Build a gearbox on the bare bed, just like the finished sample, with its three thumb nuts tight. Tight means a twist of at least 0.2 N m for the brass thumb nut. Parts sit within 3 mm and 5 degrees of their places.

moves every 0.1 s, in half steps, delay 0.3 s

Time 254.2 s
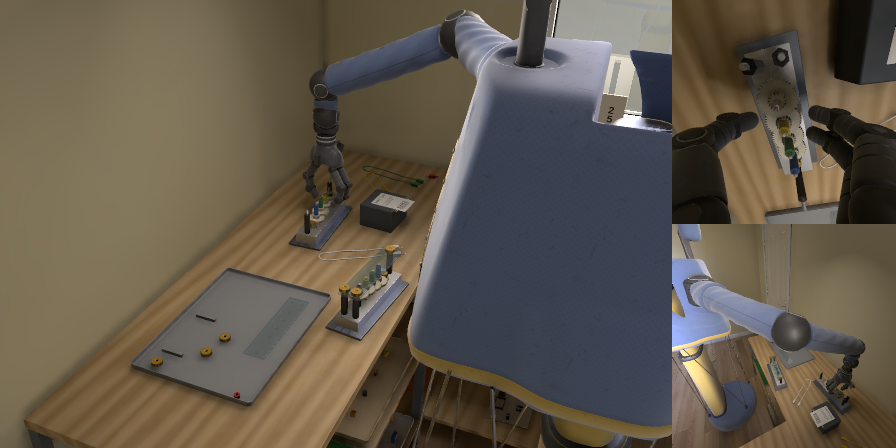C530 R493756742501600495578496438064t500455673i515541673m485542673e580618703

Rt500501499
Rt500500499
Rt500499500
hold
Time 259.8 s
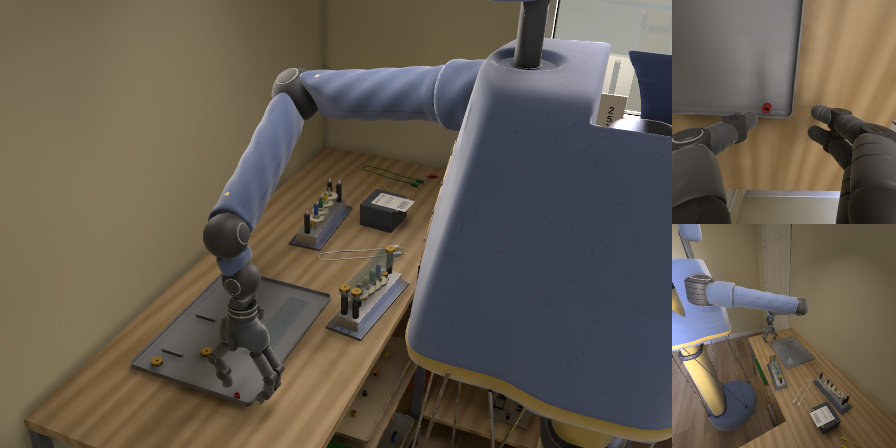C530 R453766544499599488592496460067t500454673i515544675m485544675e479638648

R514502498468502503500e594550564
R508508498482502501500e555536532
R503512495
R503514497
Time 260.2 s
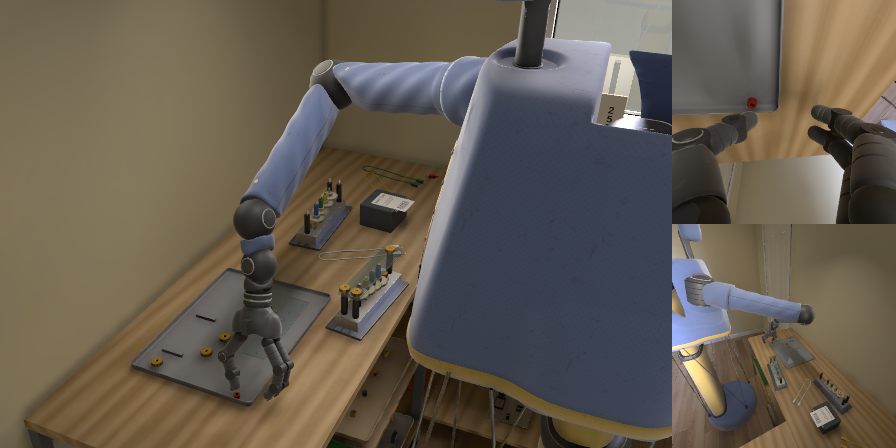C530 R458766543495589454591485461067t500454673i515544675m485544675e503642671

R503510497
R502506499
R500502500
R498502501
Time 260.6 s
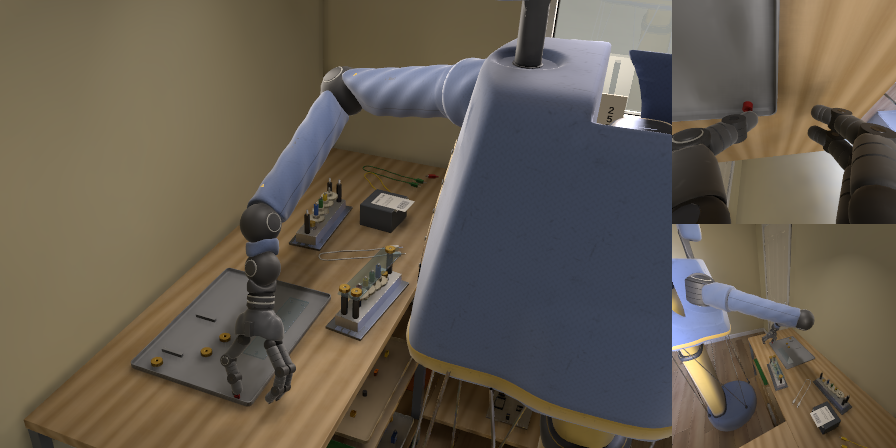C530 R458768543495587451591484461067t500454673i515544675m485544675e506645672

R497500503
R496498507
R493498511
R490498509t500499501
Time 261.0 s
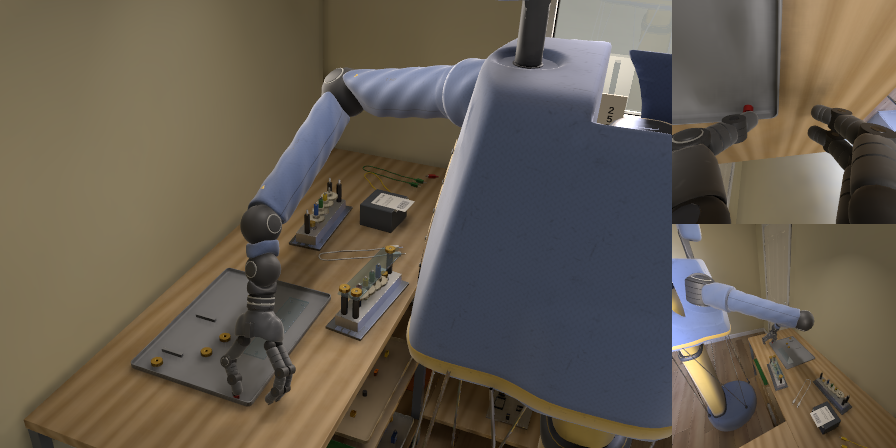C530 R457769544495587451591484461067t500455673i515544675m485544675e506646672

R490498509
R493498511
R496498507t500498500
R498494501
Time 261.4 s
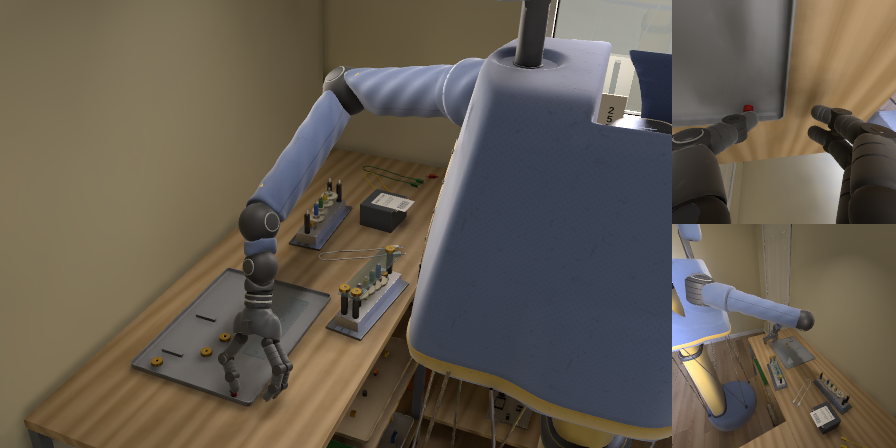C530 R456769546495587451591484461067t500455674i515544675m485544675e507645673

R499488498
R501480498
R501474498t500501500
R501470496
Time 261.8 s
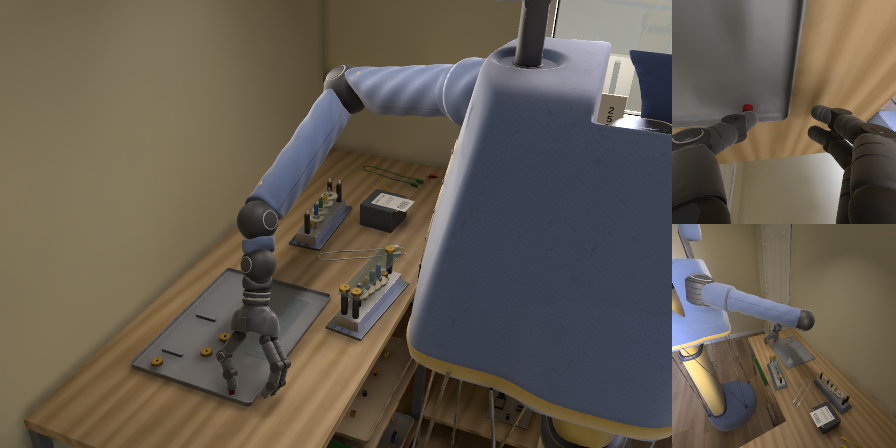C530 R455768547495587451591484461069t500453674i515544675m485544675e507644673

R501478496
R501490498
hold
hold
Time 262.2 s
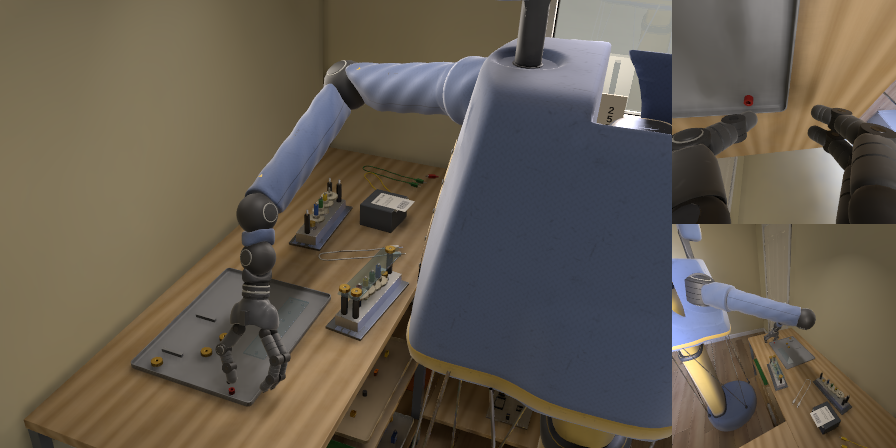C530 R455763547495587451591484461068t500454674i515544675m485544675e508642674

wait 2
R492488502504498501500t500505494i500493489m500493489
R483478507513498500500t500511488i500488485m500488485
R475480507530498497500t500512486i500489487m500489487e441476461
R476490505546498495500t500509490i500490494m500490494e412494430
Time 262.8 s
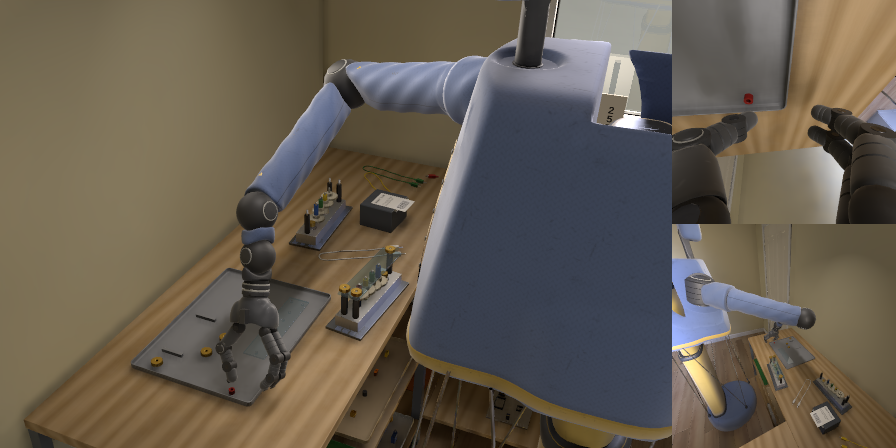C530 R454763548495588452591484461064t500455673i515542673m485542673e507641674

R474496504553496495500i500491498m500491498
R472498504553496495500i500488500m500488500
R475504505548496494500t500502500i500495500m500495500
R479518506532498497500t500505501i500495500m500495500
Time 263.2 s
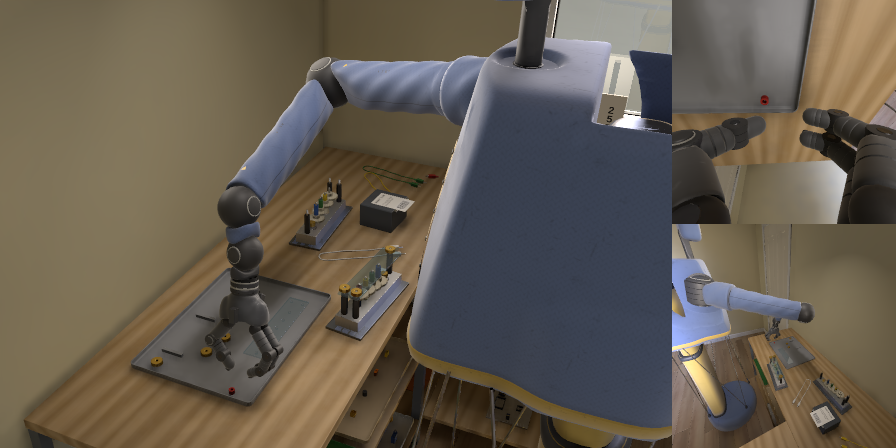C530 R449761550498597477591493460037t500469659i515528660m485528660e491637662

R487532506516498499500t500507501i500497500m500497500
R495540506t500501500i500499500m500499500
R501536502t500502499i500497499m500497499
R501522498t500504500i500499500m500499500
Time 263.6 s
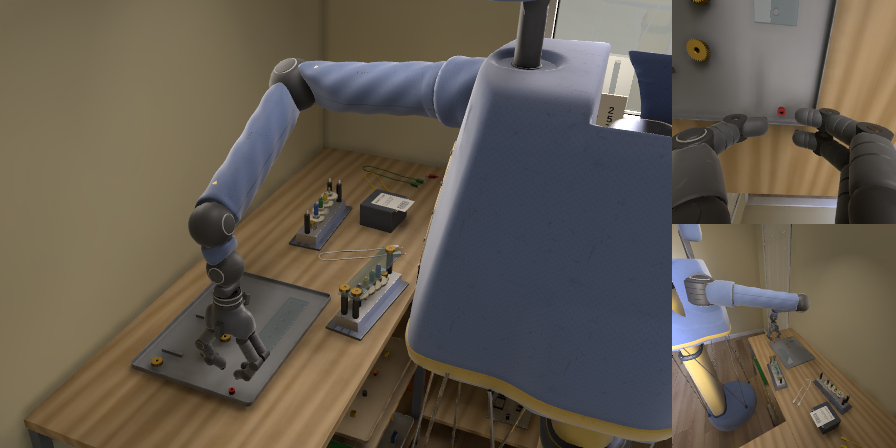C530 R444764553500600499592499461025t500473659i515521660m485520660e477634646

R501508496t500506500
Rt500502500
Rt500501499i500498499m500498499
R501498498i500499500m500499500
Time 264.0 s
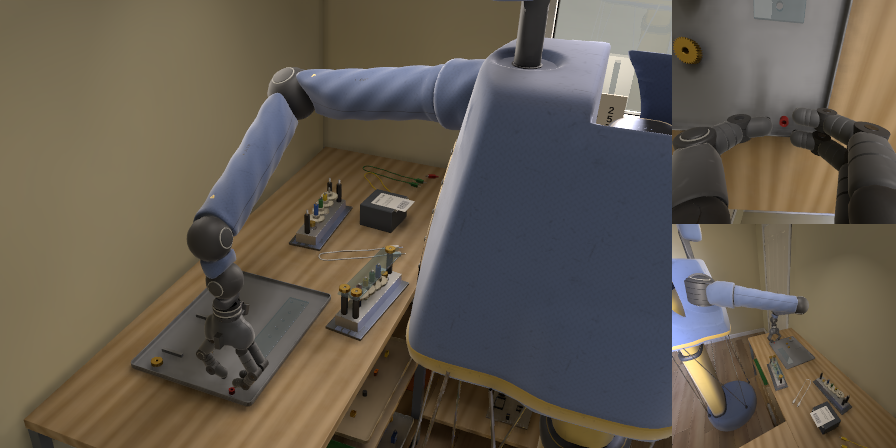C530 R444770553500600500592500461020t500476659i515519660m485519660e476637645

Rt500502499i500498499
Rt500503499m500499499
Rt500502501i500501500m500501500
R501500498
R499512496m500501501
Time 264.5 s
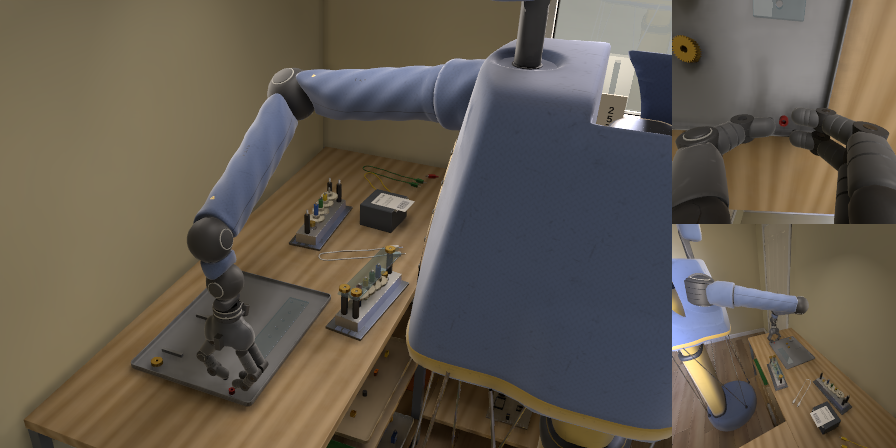C530 R444770553500600500592500461016t500479658i515517660m485518660e476637645

R499522496
R501522496
R501518498
R501516498
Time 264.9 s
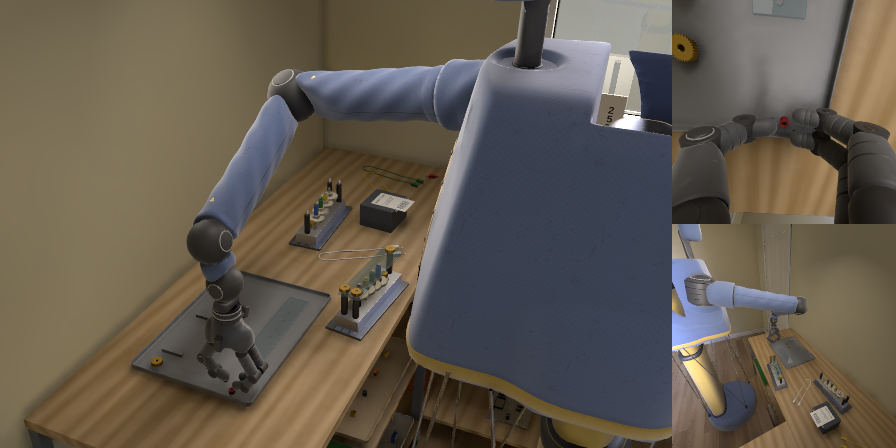C530 R444773553500600500592500461016t500480659i515519660m485519660e476639644

R501514498
R501508498
hold
hold
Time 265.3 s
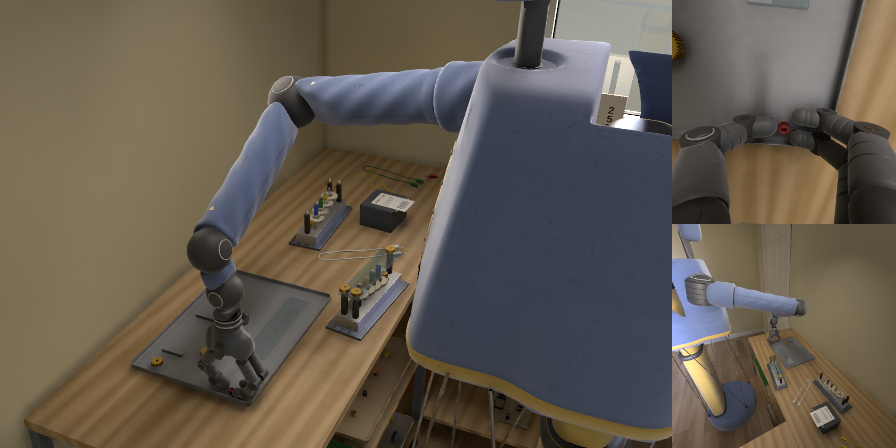C530 R444777553500600500592500461016t500480659i515519660m485519660e476642643

Rt500505500i500495500m500495500
hold
Rt500505500m500495500
Rt500504500i500495500m500495500
Rt500498500i500495500m500501500
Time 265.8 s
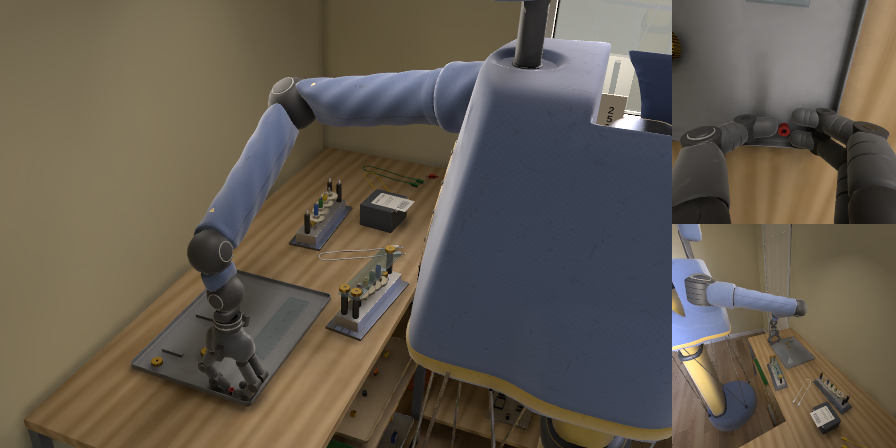C530 R444777553500600500592500461009t500484659i515516660m485516660e477642643

hold
Ri500495500m500501499
Rt500502500i500501500m500498500
Rt500504499i500500499m500497499
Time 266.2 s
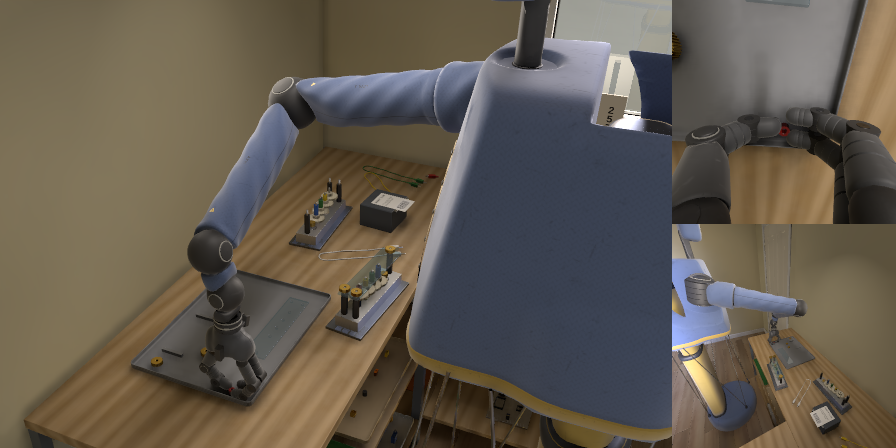C530 R444777553500600500592500461006t500484659i515511660m485515660e477642643

hold
Rm500497499
hold
hold
